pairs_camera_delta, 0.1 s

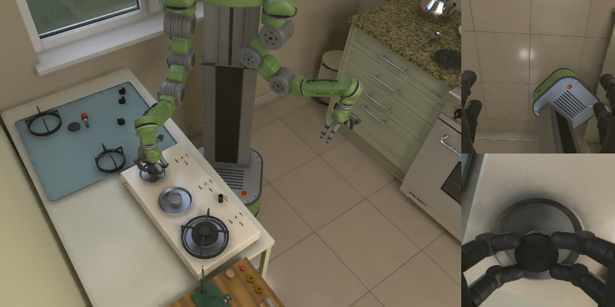R -321 70 1715, -5 66 75, 90 35 -26, 27, tips 18 -23 129, 18 19 129, -18 19 129, -18 -22 130. L 477 -100 1870, -3 66 75, -81 43 -40, 126, tips 18 74 147, 18 -74 147, -18 -74 147, -18 74 147. Base. Camera 2235, 3 -66 -75

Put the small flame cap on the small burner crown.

R: position x=+0 y=+0 z=+1 rotation rx=+0.1 ry=+0.0 rz=+0.0 grip=+13 thumb thumb_x=+0 thumb_y=-7 thumb_z=+1 index index_x=+0 index_y=+10 index_z=+1 middle middle_x=+0 middle_y=+10 middle_z=+1 ring ring_x=+0 ring_y=-7 ring_z=+0 | L: position x=+0 y=+0 z=+0 rotation rx=-0.1 ry=+0.1 rz=+0.0 | base forward=+0 left=+0 turn_left=+0.0
